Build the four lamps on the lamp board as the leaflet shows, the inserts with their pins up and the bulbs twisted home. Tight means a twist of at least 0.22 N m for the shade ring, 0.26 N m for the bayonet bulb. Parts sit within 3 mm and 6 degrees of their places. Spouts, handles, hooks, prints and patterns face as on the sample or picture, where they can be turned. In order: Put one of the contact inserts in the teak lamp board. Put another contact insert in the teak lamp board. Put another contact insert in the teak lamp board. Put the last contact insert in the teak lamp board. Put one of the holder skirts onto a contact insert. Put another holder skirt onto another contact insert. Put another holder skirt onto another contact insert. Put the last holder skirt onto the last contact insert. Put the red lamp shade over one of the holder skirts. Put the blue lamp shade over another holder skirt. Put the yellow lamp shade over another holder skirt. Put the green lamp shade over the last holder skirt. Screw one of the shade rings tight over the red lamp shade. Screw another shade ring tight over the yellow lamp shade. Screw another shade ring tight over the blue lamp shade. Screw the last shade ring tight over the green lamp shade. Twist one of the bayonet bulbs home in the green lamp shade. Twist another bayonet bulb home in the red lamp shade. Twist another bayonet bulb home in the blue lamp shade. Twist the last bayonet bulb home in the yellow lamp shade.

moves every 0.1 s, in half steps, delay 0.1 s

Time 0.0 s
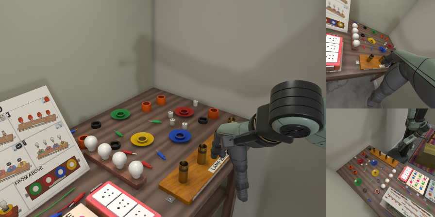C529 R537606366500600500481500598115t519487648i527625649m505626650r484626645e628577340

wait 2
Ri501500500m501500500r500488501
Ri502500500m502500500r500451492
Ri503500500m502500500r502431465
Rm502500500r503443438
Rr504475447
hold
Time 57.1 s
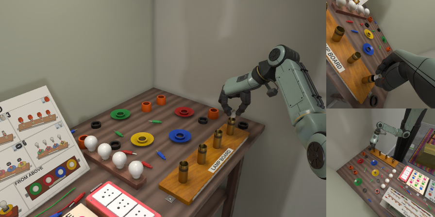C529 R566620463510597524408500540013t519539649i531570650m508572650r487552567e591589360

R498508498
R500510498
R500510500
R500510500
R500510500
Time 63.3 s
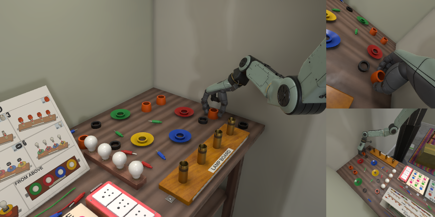C529 R557644503500600500425500566039t520527649i531584651m508585651r487549579e588575402

Rt500510497i499496498m500497498r500500498
Rt501516496i499493498m500495498r500500496
Rt502517496i499492498m500493498
Rr500500497
Ri499491498r500500497
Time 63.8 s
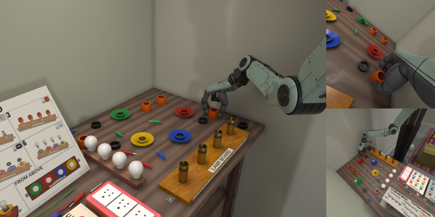C529 R557644503500600500425500566037t519528648i531584650m508585650r487549576e588575402

R498494498r500500497
R495472491500496500500r500501497
R490450479500490500500r500501497
R481448454500486500500
R472456427500484500500r500501497
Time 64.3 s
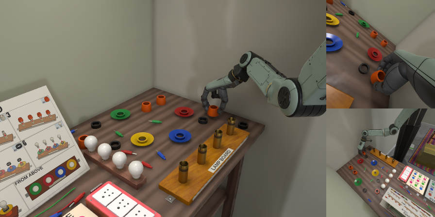C529 R555636500500600500422500562037t520528648i531584650m508585650r487550571e588577397

R465466412500484500500
R462476407498484500500
R462480407498484500500r500501499
R462480407498482502500
R462480405498482502500
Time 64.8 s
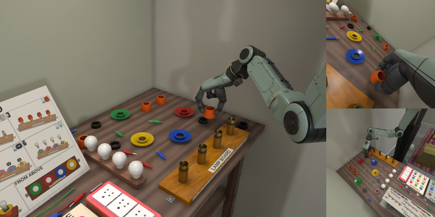C529 R546628475500600501413500549037t520528648i531584650m508585650r487551568e587585379

R460478405498484500500
R462478405498484500500
R462478407498482502500
R460478407498482502500
R460480407496484500500
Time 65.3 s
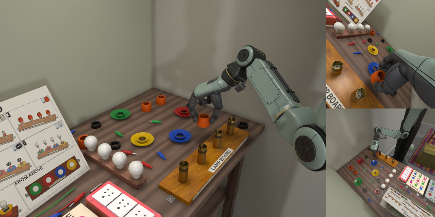C529 R535622450500600501406500535037t520528648i531584650m508585650r487551568e588589362

R462480405496484500500
R462478405498482502500
R462478405498482502500
R462478407498484500500
R462480407498484500500
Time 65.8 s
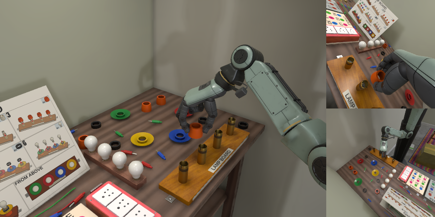C529 R525615424500600501402500520037t520528648i531584650m508585650r487551568e591590350

R462484407498482502500
R465498416498484502500
R470514426498486502500
R481532454498488502500
R492540483498492502500
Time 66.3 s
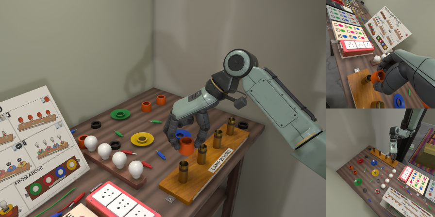C529 R516615401501600500400501505037t520528648i531584650m508585650r487551568e596590342

R498526498
R498508500500498500500
hold
R500502500
hold
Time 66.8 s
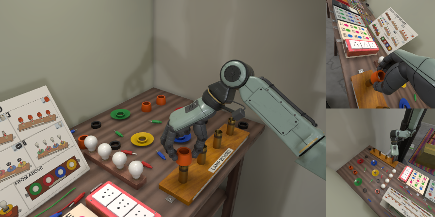C529 R515620400501600500400501502037t520528648i531584650m508585650r487551568e597589342

R500500500
hold
hold
R500502498
R502506498
R502508500
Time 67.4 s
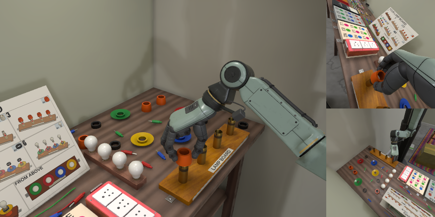C529 R515621400501600500400501502037t520528648i531584650m508585650r487551568e597589341

R502508500
R500510500t503515497
R500510500
R500508500
R500508500
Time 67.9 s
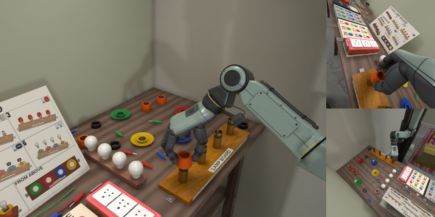C529 R515623400500600500400500502037t521528648i531584650m508585650r487551568e598589341

R500508500
hold
hold
hold
R500516500
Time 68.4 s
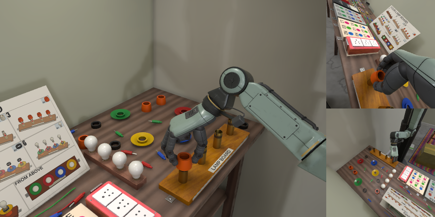C529 R515624400500600500400500502037t521528648i531584650m508585650r487551568e598589341

R500536500
R500546498
R500546498
R500542500
R502536500
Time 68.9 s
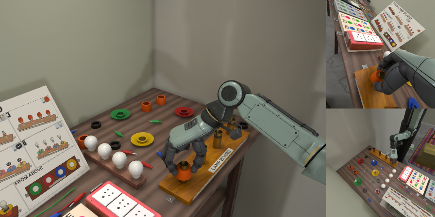C529 R515636400501600500400501502037t521528648i531584650m508585650r487551568e599589339

R502524500t501515497
R500512498
R500506498
hold
hold
R500498500t500508499i499496499m500496499
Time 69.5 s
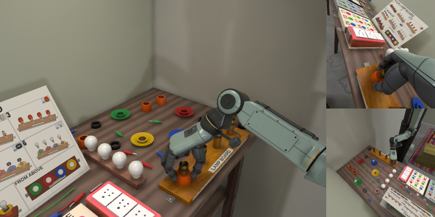C529 R515639400500600500400500502037t520528648i531583650m508585650r487551568e600589338

Rt501500500i500499500m500499500
R500498500t501500500i500501500m500501500
Rt501500500
Rt500499500i500501500m500501500
R500496500i500501500m500501500
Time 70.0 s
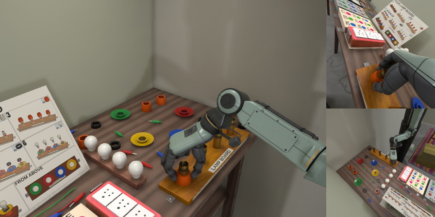C529 R515639400500600500400500502041t520526649i531585650m508586650r487551568e600589338

R500476500t500495500i500505500m500505500r500500501
R500454500t500492500i500509500m500508500r500498505
R500440500r500499506
R500434500t499496500i499504500r500499507
R500438500r500499506
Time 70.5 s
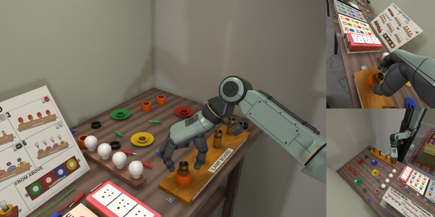C529 R515626400500600500400500502057t520518649i531594650m508594650r487550574e599589340

R500450500r500498505
R500472500r500499503
hold
Rr500500501
hold
hold
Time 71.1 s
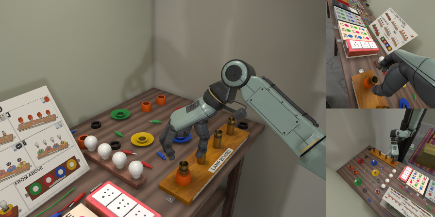C529 R515619400500600500400500502058t519517649i531594650m508595650r487548580e597589341

B507500500
B518500500
B530500500
B540500501
R492502503 B547500501
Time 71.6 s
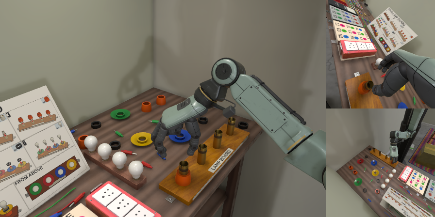C529 R504619404500600500400500502058t519517649i531594650m508595650r487548580e586589346

B552500501
B554500501
B553500501
B548500501
B541500500
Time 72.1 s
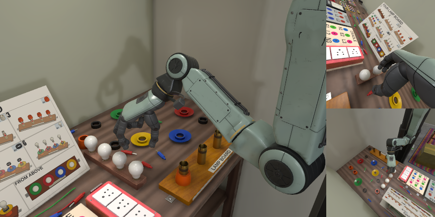C529 R476619414501600500400501502058t519517649i531594650m508595650r487548580e559589356

B532500500
R506498499500500502500 B520500500
hold
hold
hold
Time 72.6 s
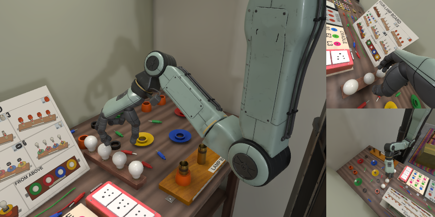C529 R468619417500600500400500502058t519517649i531594650m508595650r487548580e550589359

hold
hold
hold
hold
hold
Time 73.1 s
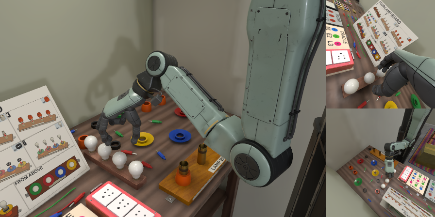C529 R468619417500600500400500502058t519517649i531594650m508595650r487548580e550589359

R480498518500502500500
R454498537500504500500
R436496551500506500500
R429496559500508500500
R429494561500508500500
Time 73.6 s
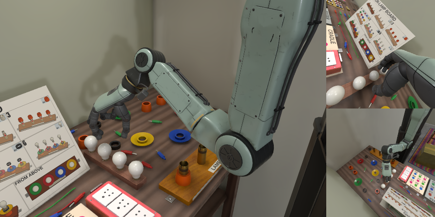C529 R455619428501600499400501506058t519517649i531594650m508595650r487548580e540590370

R427494560502508502500
R427496562502508502500
R427498562502508500500
R427510560502508500500
R434528555502508502500
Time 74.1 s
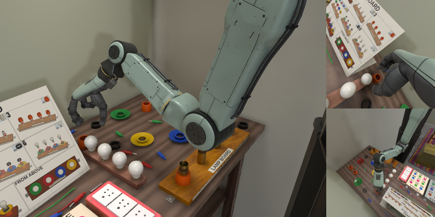C529 R435619445501600500401501514058t519517649i531594650m508595650r487548580e523585387

R454548537502506502500
R476562521502506502500
R491560507502506502500
R498548502502504502500
R502528500
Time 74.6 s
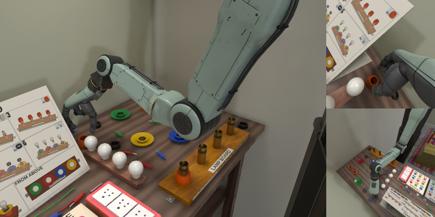C529 R428633450500600500402500519058t519517649i531594650m508595650r487548580e519584390

hold
R502502500
hold
hold
hold
R500518498
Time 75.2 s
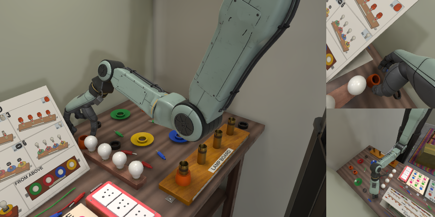C529 R428635451500600500402500519058t519517649i531594650m508595650r487548580e520584390

R500536498
R500538498
R500530500
R500518500
hold
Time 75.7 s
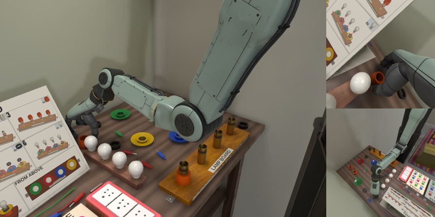C529 R428643450500600500402500519058t519517649i531594650m508595650r487548580e520584389

R500500500
hold
hold
R500502500t500504500i500496500m500496500
R500504500t500505500i500495500m500494500
Rt500505500i500495500
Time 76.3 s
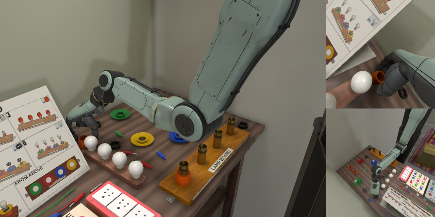C529 R428643450500600500402500519051t519520649i531591650m508591650r487548580e520584389

Rt500504500i500494500m500494500
R500500500t500504500i500494500m500494500
Rt500504500i500494500m500494500
Rt500505500i500494500m500494500
Rt500500499i500494500m500500499
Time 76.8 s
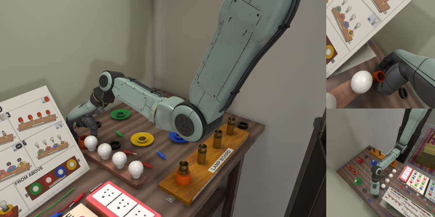C529 R428644450500600500402500519039t520525649i531583650m508583651r487548580e520584389

Rt500506499i500497499m500497499r500500499
Rt501513497i499496498m500495498r500500497
Rr500500496
Rt501512498r500500496
R500496500r500500497
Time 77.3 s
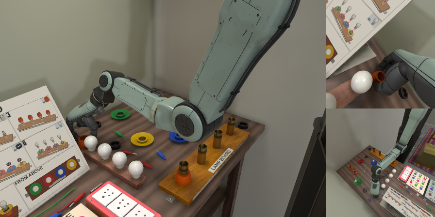C529 R428644450500600500402500519037t520526648i531582650m508583650r487548576e520584389

R500470500500502500500i500494499m500494498r500500497
R500440500r500500497
R502418500t501512498i499494499r500501497
R504406498500502500500t501514498i499494499m499493498r500501497
R519406496t501515497i499493498r500501497
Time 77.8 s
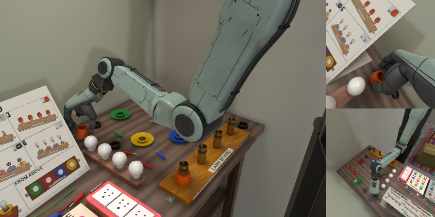C529 R428626450499600501402499520037t520526648i531582650m508583650r487549571e520584389

R539416490r500501497
R566442481498502498500r500501498
R585468475r500502499
R596490472498502500500
R598500472
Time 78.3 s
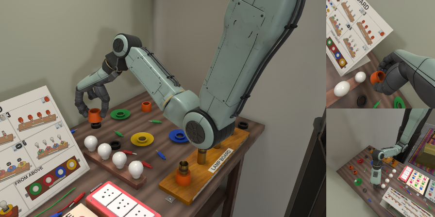C529 R447613445499600500403499522037t519527648i531582650m508582650r487552568e530587382

R600504473498502498500
R600506473
R598504472
R598504472500502498500
R600504471
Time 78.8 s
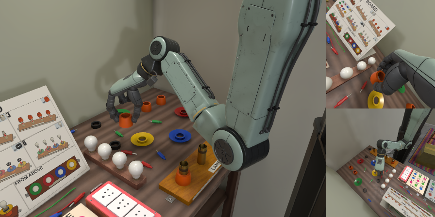C529 R474613438499600500403499524037t519527648i531582650m508582650r487552568e544590366

R600506471498502498500
R598506472
R598504472
R595504474500502498500
R591504474
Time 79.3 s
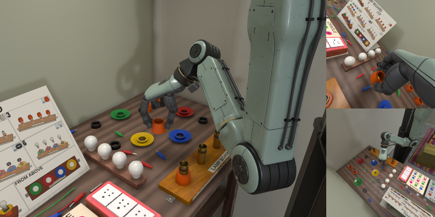C529 R501614430498600500403498526037t519527648i531582650m508582650r487552568e547588348

R585504475498502496500
R581504477
R579506478
R577510480498502498500
R570514482
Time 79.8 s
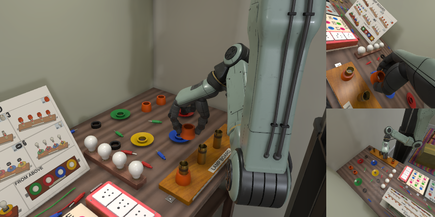C529 R524615424499600500404499527037t519527648i531582650m508582650r487552568e539587341

R552524486
R529528491
R515520496
hold
hold
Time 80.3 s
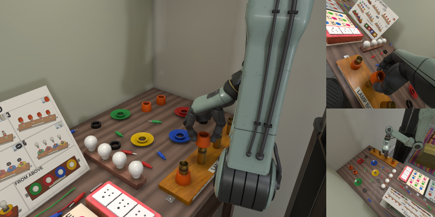C529 R532620421500600500404500528037t519527648i531582650m508582650r487552568e535586340

hold
hold
R500502500
R500506500m500492497
R498508500
R498508498
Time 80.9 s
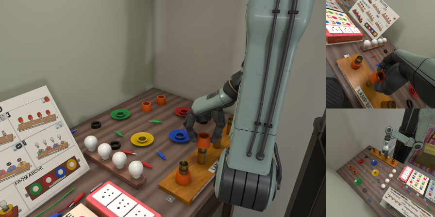C529 R532621421500600500404500528037t519526648i531582650m508582649r487552568e535586340

R500508498
R500510500
R500510500
R500508500
R500508500
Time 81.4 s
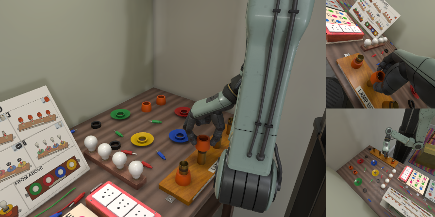C529 R532623421500600500404500527037t519526648i531582650m508582649r487552568e535586339

hold
R500502498
hold
hold
R500518500
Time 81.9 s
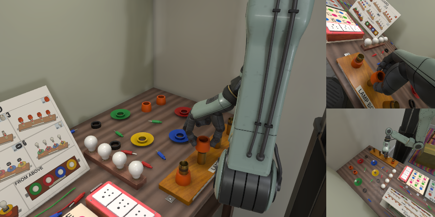C529 R532624421500600500404500528037t519526648i531582650m508582649r487552568e535586339

R500536500
R500544498
R500548498
R500544498
R500534500
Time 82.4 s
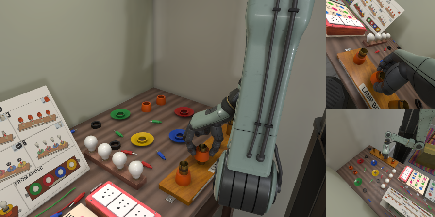C529 R532636421500600499404500527036t519526648i531582650m508582649r487552568e534585337

R500522500
R500512498
hold
R498502500
Rt503515498i498493499
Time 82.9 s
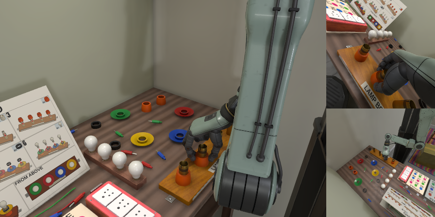C529 R532639421500600500404500527037t519526648i531582649m508582649r487552568e534585337

hold
Rt502512498i499495499m500495498
R500500500t501504499i500498499m500498499
R500498500t500500499i501500500m500501500
Rt500499500i501501500
Ri500501500m500501500
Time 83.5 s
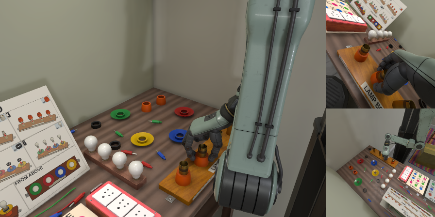C529 R531639421500600500404500527039t519525648i531583650m508583649r487552568e534585337

Rt500499500i500501500m500501500
R500494500t500498500i500503500m500503500
R500470500500504500500t500494500i500508500m500508500r500499503
R498444504500506500500t501493500i500510500m500509500r500499506
R490428519500506500500t501496500m500507500r500499506
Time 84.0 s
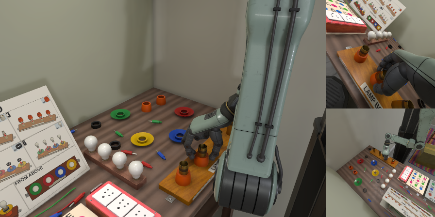C529 R531634421500600500404500529050t518520649i531589650m508590649r487551570e534585337

R482426538500508500500r500499506
R469448563500508500500r500498505
R459478582500508500500r500498505
R454498592500508502500
R454506592500508502500
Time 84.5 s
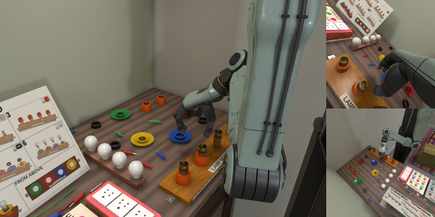C529 R524621437501600500407501536058t519517649i531594650m508595649r487548579e543589352

R454510592502508502500
R454512592502508502500
R454510592502508500500
R456510594502508500500
R454512592502508502500
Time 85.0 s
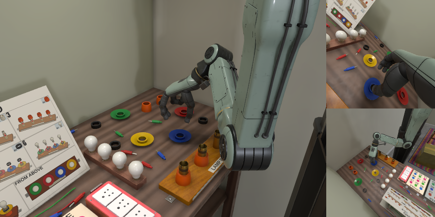C529 R510623462501600499410501543058t519517649i531594650m508595649r487548580e544589374

R454512592504508502500
R456510592504508500500
R456510592502510500500
R454510592502510500500
R456512592502508500500
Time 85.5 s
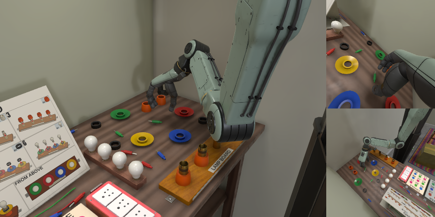C529 R497626488500600499414501550058t519517649i531594650m508595649r487548580e539585397

R456512594502508500500
R456512592504508500500
R458514586504508500500
R464518575502508500500
R474526552502506500500
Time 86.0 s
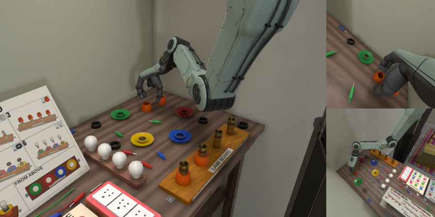C529 R485629512500600499418501557058t519517649i531594650m508595649r487548580e532574418

R489532529504504500500
R497522512
R500510502
hold
hold
